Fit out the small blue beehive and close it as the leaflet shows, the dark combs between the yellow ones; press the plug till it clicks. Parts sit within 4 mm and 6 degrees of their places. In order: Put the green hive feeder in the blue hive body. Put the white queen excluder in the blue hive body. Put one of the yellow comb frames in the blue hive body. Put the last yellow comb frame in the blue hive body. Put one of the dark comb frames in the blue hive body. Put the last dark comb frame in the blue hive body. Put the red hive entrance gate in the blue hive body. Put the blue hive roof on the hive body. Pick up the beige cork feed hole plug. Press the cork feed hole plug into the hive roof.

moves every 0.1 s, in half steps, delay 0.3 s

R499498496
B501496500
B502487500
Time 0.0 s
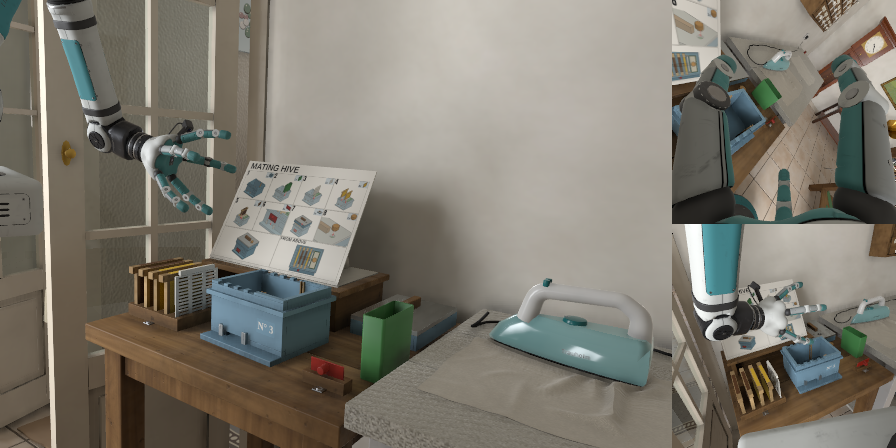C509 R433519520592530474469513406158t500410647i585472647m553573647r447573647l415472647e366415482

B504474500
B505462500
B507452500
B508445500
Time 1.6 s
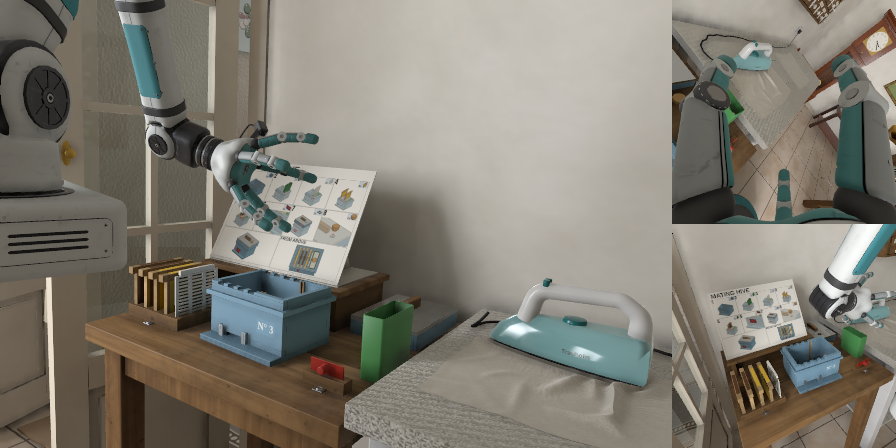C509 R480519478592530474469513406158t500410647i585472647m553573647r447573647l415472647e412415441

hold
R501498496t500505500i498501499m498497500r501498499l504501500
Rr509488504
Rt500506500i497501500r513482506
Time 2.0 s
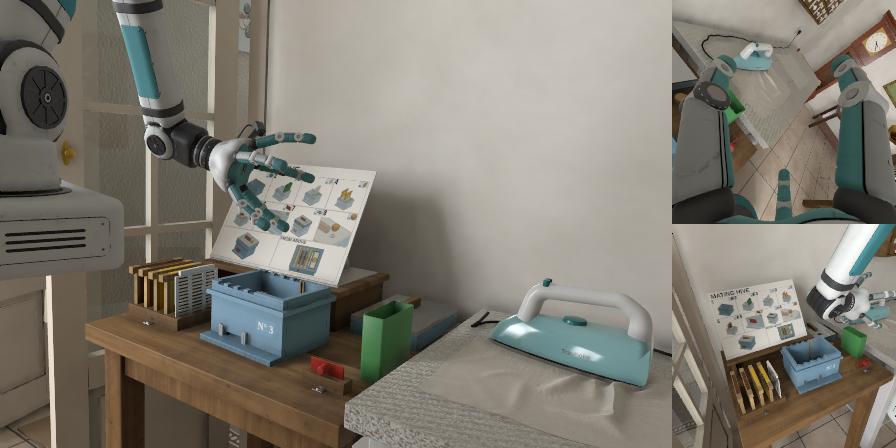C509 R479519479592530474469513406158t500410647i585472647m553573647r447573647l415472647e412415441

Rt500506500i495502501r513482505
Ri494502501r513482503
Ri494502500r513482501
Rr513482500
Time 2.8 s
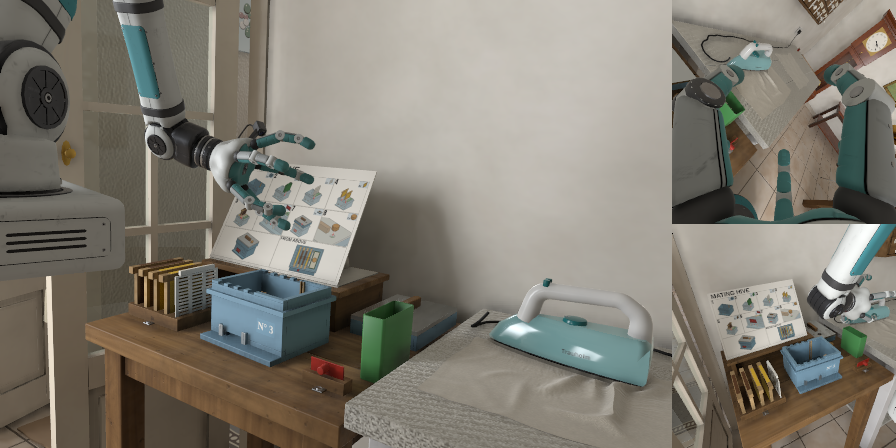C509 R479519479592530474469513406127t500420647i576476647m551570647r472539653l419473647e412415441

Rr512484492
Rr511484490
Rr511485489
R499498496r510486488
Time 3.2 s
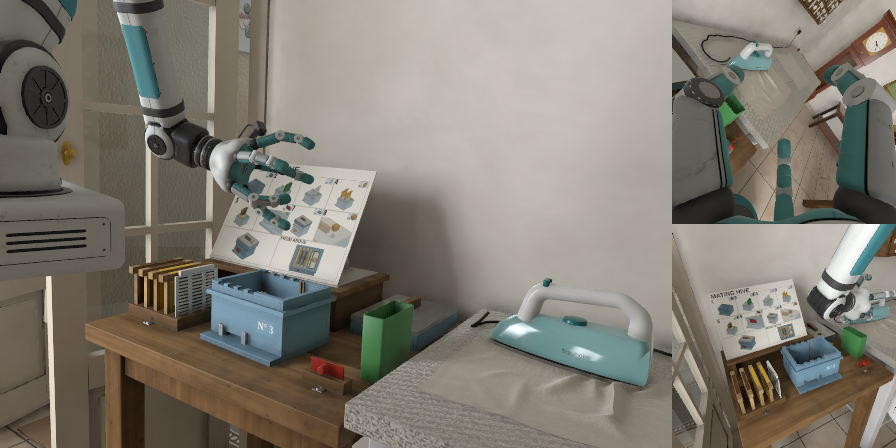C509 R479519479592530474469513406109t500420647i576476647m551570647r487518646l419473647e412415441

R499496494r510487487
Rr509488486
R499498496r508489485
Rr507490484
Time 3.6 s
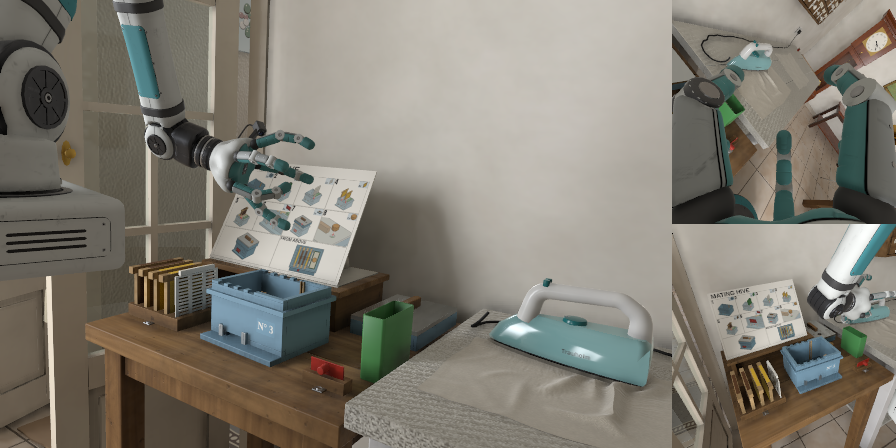C509 R479519479592530474469513406095t500420647i576476647m551570647r500500633l419473647e412415441

Rr505493487
R510498498504502501500r503496491
R529498502511508504500t500499500
R552500506519516507500
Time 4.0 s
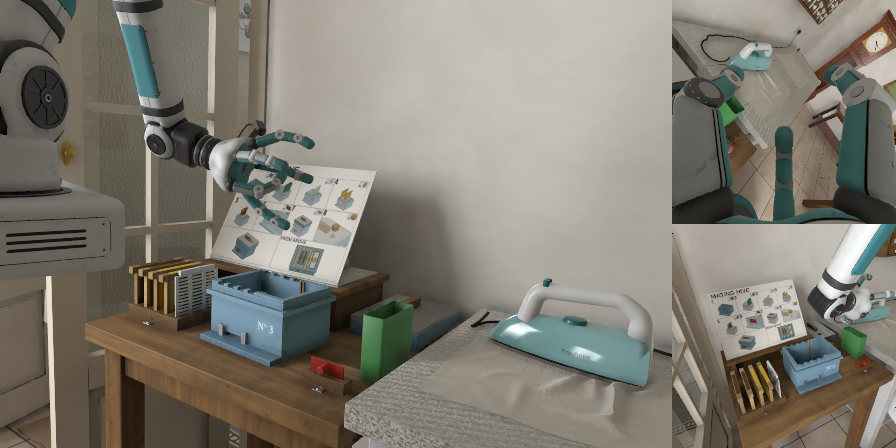C509 R479519479592530474469513406106t500420647i576476647m551570647r510487615l419473647e412414440

R571504511528524508500
R587512515536530509500
R601520515542534510500
R605532514546536511500
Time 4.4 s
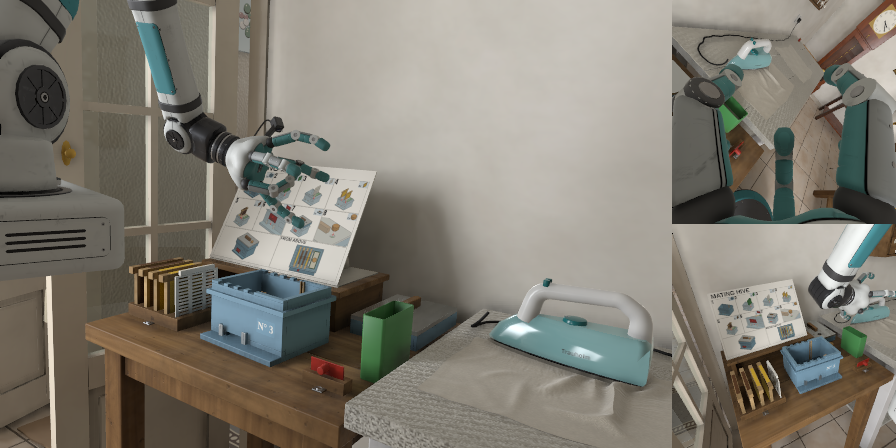C509 R487520480588537469460521411108t500419647i576476647m551570647r512484609l419473647e415415440

R601546513546534511500
R589560511542532510500
R576576509540532510500
R562590507538530512500
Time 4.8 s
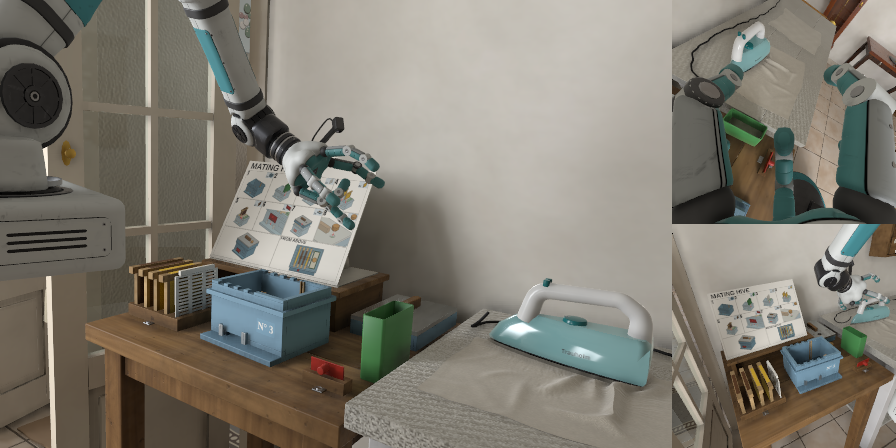C509 R509526484575555462436542436109t500419647i576476647m551570647r512484609l419473647e427419443

R547598503537530515500
R532596499532526513500
R518586497524520512500
R510570497516512510500
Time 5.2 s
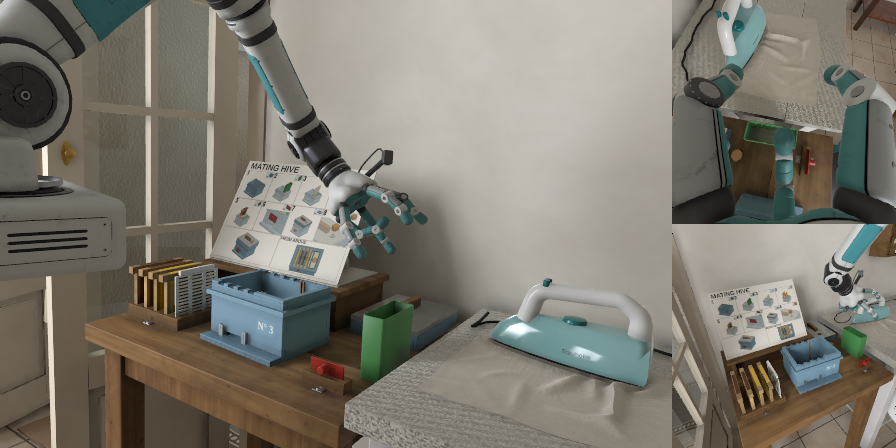C509 R525545486559572463420550468109t500419647i576476647m551570647r512484609l419473647e441429448

R507550495507506505500
R503530493
hold
R499500496
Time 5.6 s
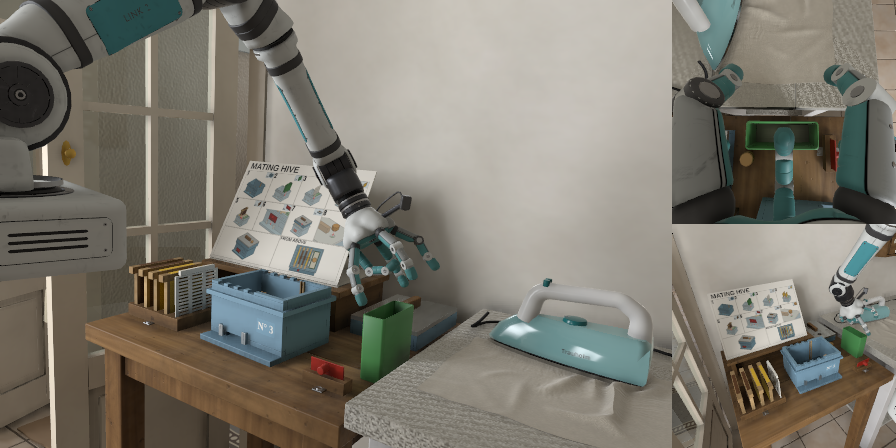C509 R529564486548582468412547488109t500419647i576476647m551570647r512484609l419473647e451439451

hold
hold
hold
hold
hold
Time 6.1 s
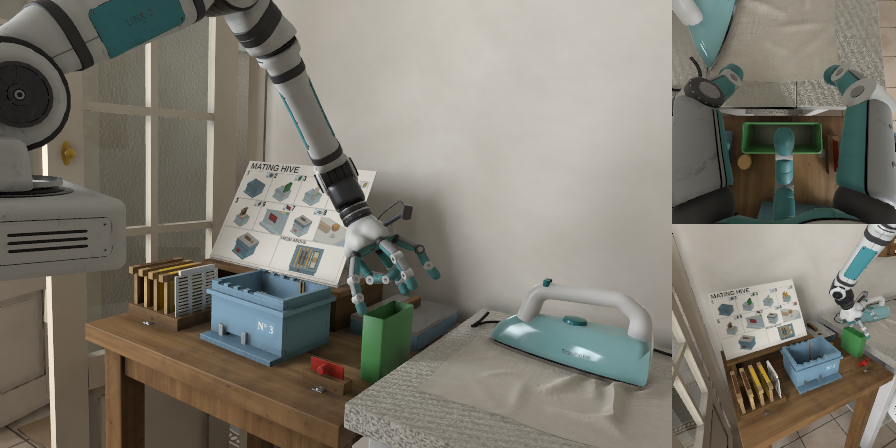C509 R529566486548582468412546488109t500419647i576476647m551570647r512484609l419473647e452442452

R502508498
R506518497
R505520495
R505514495
R501508496
hold
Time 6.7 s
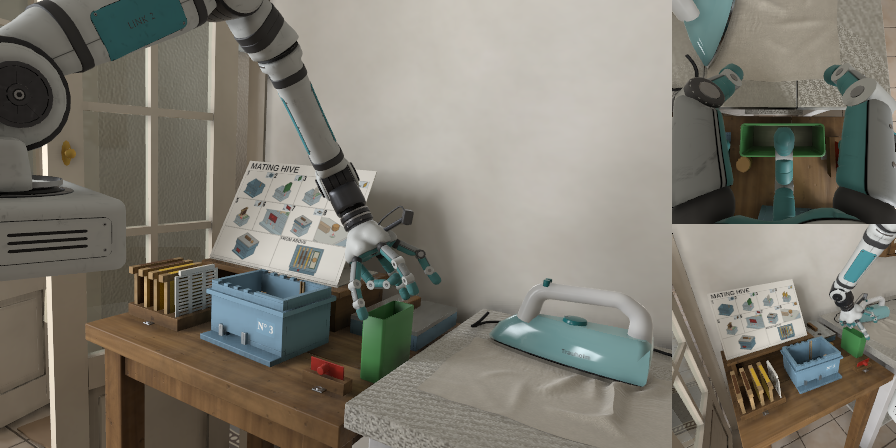C509 R530569486548582468412546488109t500419647i576476647m551570647r512484609l419473647e453443453

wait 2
Rm494492502l511504502
Rm487482504l521507504
Rl520507504
Rm490486502l517506501
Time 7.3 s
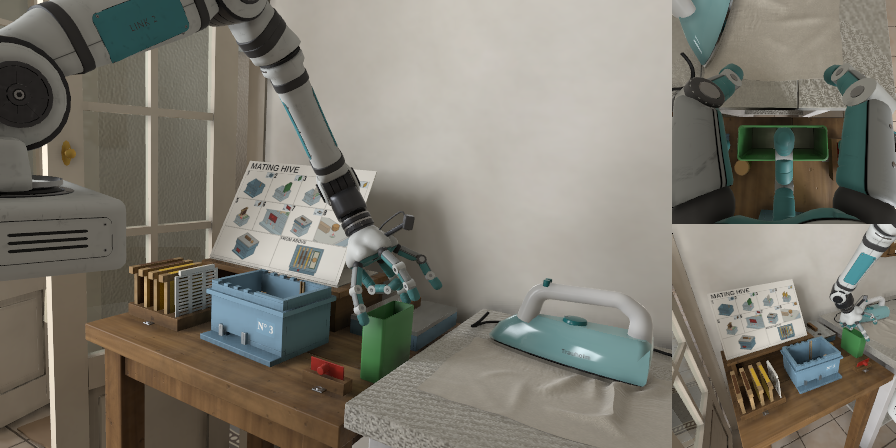C509 R530571485548582468412546488109t500419647i576476647m551570647r512484609l419473647e454445453

Rm491488500l518506500
Rm488486501l521508501
Rm487486500l519508501
Rl518509501
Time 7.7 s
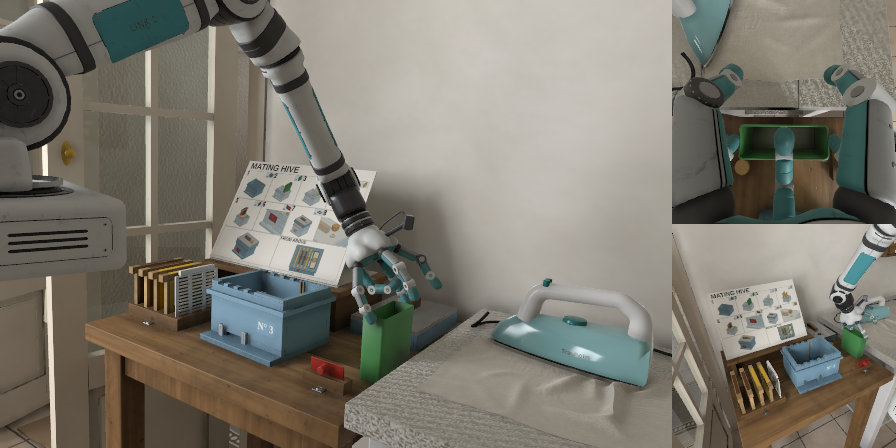C509 R530571486548582468412546488098t500419647i576476647m542557650r512484609l433478650e454445453

hold
hold
hold
hold
R500494498
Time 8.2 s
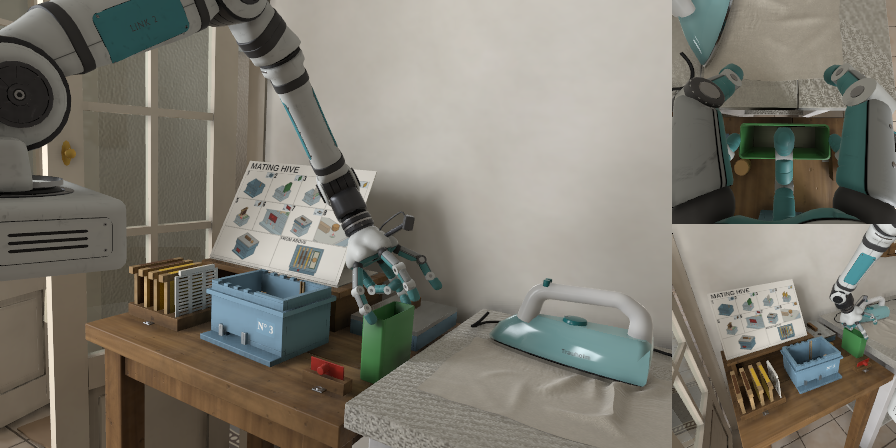C509 R530571485548582468412546488098t500419647i576476647m543556650r512484609l436477650e454445453

hold
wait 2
R500488498
R500480498
R500470498
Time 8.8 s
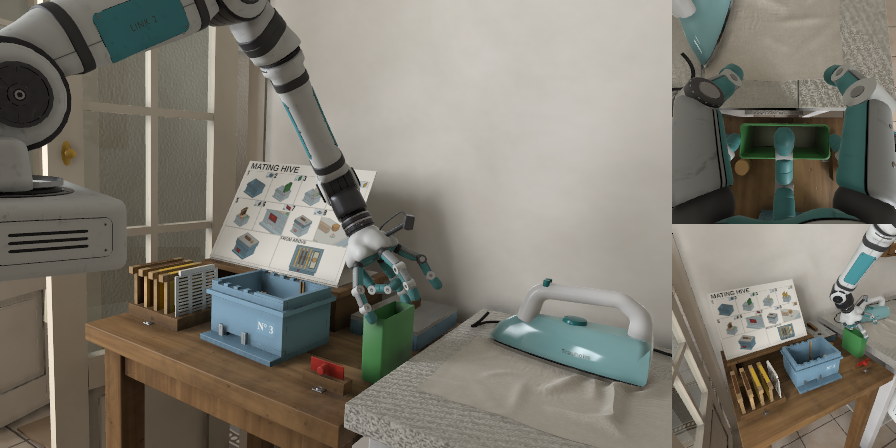C509 R530571485548582468412547488098t500419647i576476647m543556650r512484609l436477650e454445453

R497462496
R498460498
R498464498
R500478498
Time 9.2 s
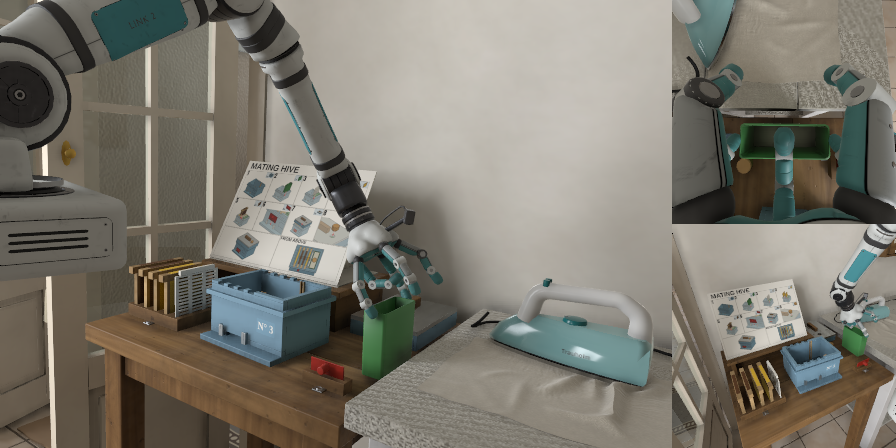C509 R530568486548582468412547488098t500419647i576476647m543556650r512484609l435478650e453443452

hold
hold
R499496496
hold
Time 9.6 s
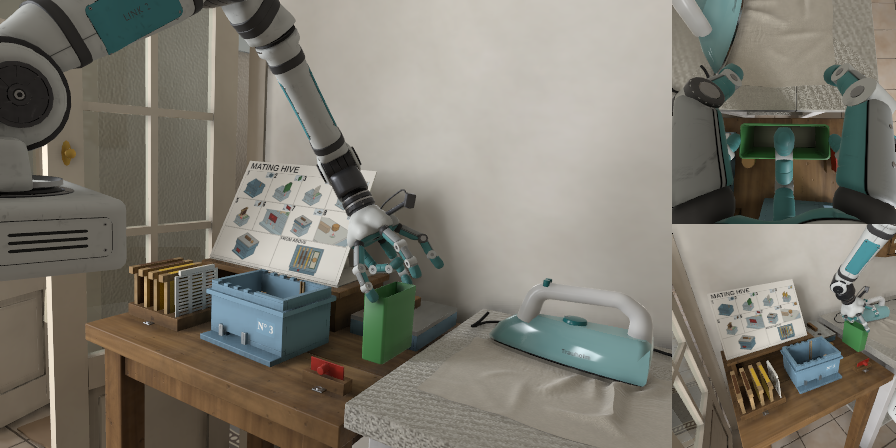C509 R530561486548582468412547488098t500419647i576476647m543556650r512484609l435478650e452439450

hold
hold
R499498496
hold
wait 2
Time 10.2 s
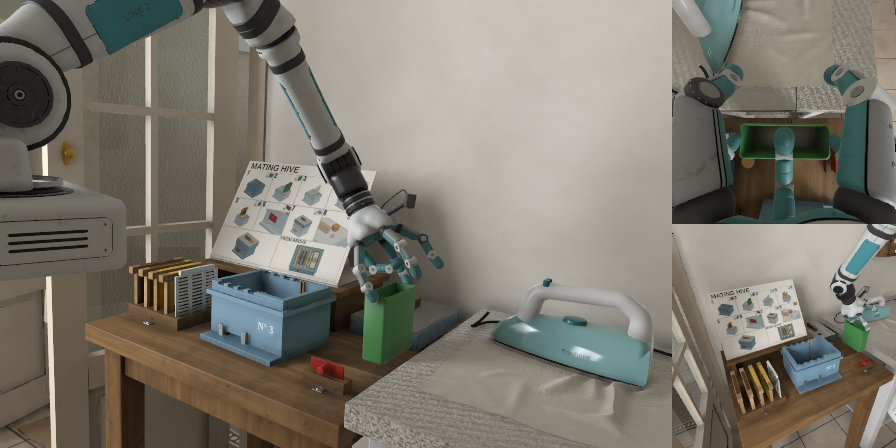C509 R530561485548582468412547488098t500419647i576476647m543556650r512484609l435478650e452439450

R496476499
R494454501502502500500
R486432504502504500500
R479420507500504502500
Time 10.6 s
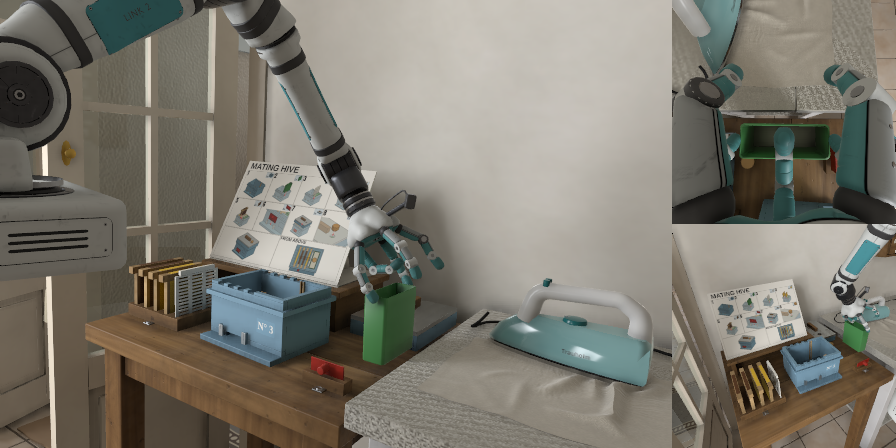C509 R530561485548582468412547488098t500419647i576476647m543556650r512484609l435478650e452439450

R466414517500506502500
R451420524500506500500
R436436532500506500500
R425454538500506502500
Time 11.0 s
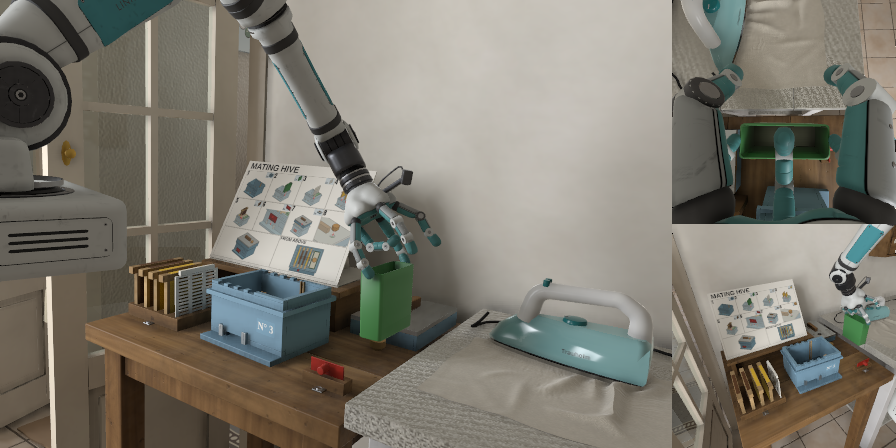C509 R528548487547582467412547490098t500419647i576476647m543556650r512484609l435478650e447432447

R414468544
R406478547
R408488547
R416494543
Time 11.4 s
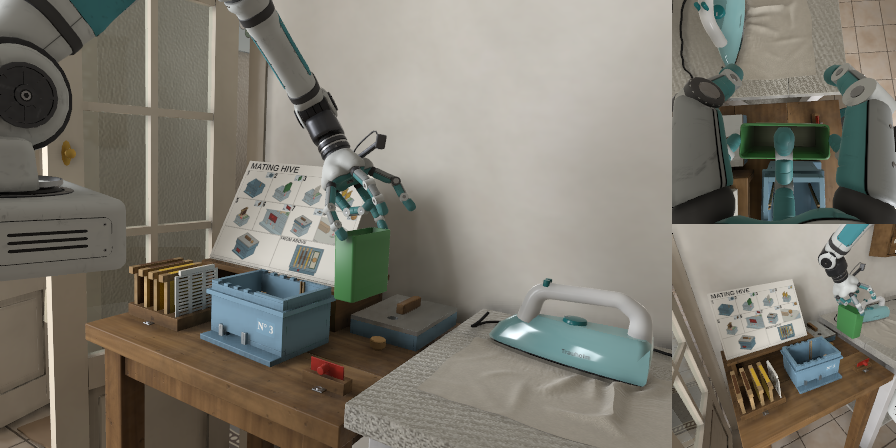C509 R514535494545582465412546494098t500419647i576476647m543556650r512484609l435478650e438426446

R429502535500498500500
R443510527502496502500
R464520516
R479524507500498502500
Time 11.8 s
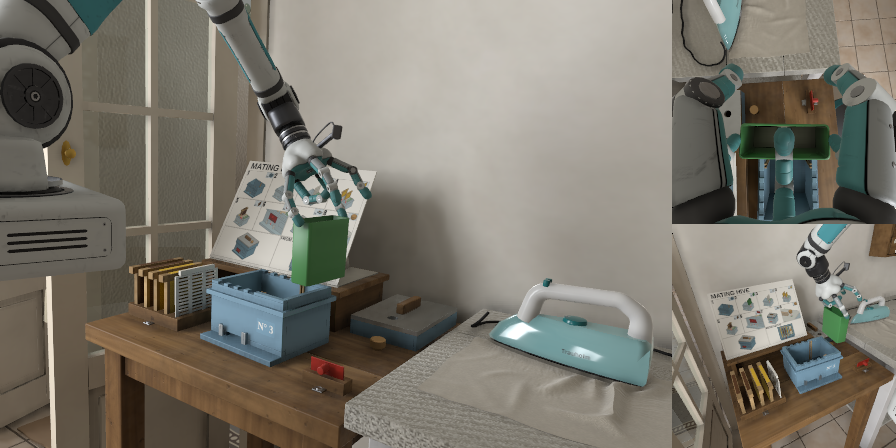C509 R494532505545582465412546495098t500419647i576476647m543556650r512484609l435478650e429424449

R488514504
R496500501500500500500
hold
R499496496
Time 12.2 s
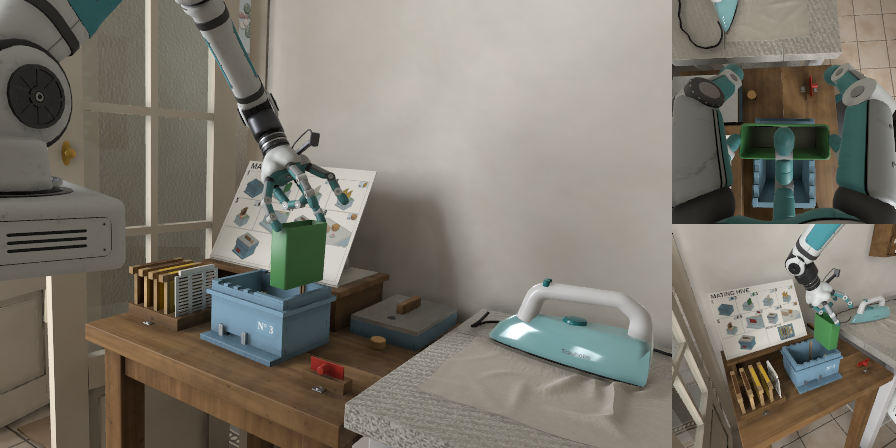C509 R485537510545582466411546493098t500419647i576476647m543556650r512484609l435478650e426426453

hold
hold
hold
hold
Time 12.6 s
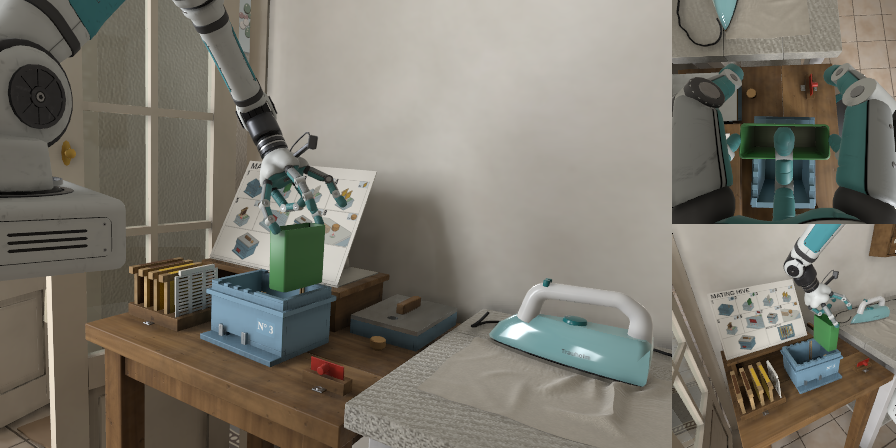C509 R484537510546582466412546493098t500419647i576476647m543556650r512484609l435478650e426426453

hold
R499498496
R498500498
R498502498
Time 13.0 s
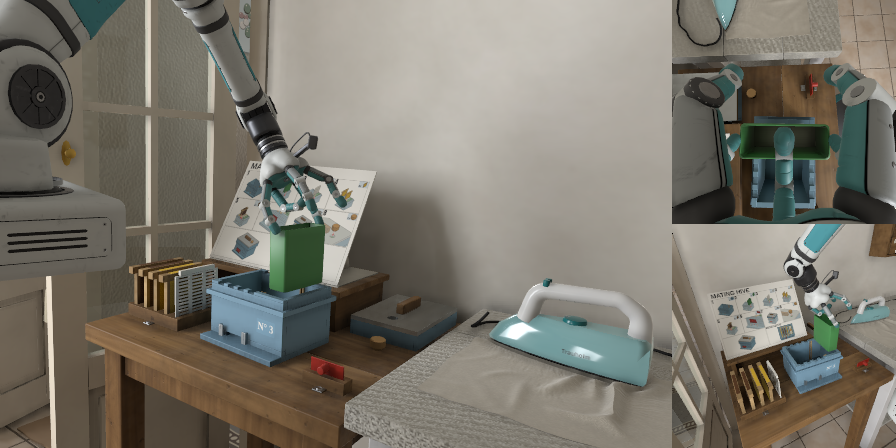C509 R484538510546582466411546493098t500419647i576476647m543556650r512484609l435478650e426426453

R498502498
R497508496
R499512496
R500506498
